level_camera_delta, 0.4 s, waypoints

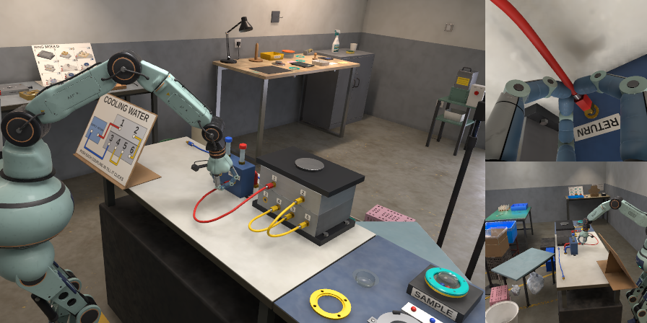R -24 712 1355, 18 97 15, 29 -20 94, 4, tips 0 -1 133, 14 10 133, -9 5 131. Base. Camera 1612, 3 40 91, 100 -7 0

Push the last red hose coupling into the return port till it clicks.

R503499501500500500496t500515487i480486484m515491487 B500500500
